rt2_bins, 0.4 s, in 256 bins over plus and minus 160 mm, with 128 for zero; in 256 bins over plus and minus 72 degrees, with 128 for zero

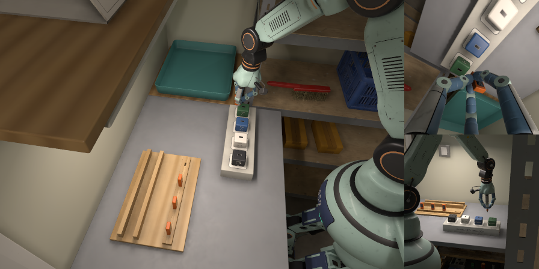R 365 -307 949, 6 -5 -100, 99 13 6, 2, tips 0 -4 143, 11 5 145, -10 4 146. Base. Camera 398 439 1597, 9 -64 -76, -99 -17 2

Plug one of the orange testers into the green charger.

0 113 106 118 132 133 118 255 128 123 131 134 131 133 122 131 133 128 128 128
